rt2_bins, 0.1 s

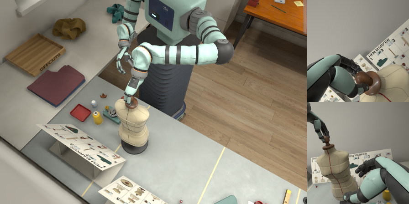R 382 106 402, 3 83 -56, 100 -4 0, 50, tips 13 8 105, 17 71 105, 3 70 105. L 520 294 482, 0 1 -100, -92 -39 0, 22, tips 14 -22 104, 20 -58 105, 5 -55 105. Base. Camera 817 707 1263, -38 -37 -85, -73 68 3

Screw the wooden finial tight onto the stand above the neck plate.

0 128 128 128 128 128 128 96 128 128 128 128 128 128 128 128 128 128 128 128 127 129 86 232 127 130 129 128 127 128 128 128 128 128 128 128
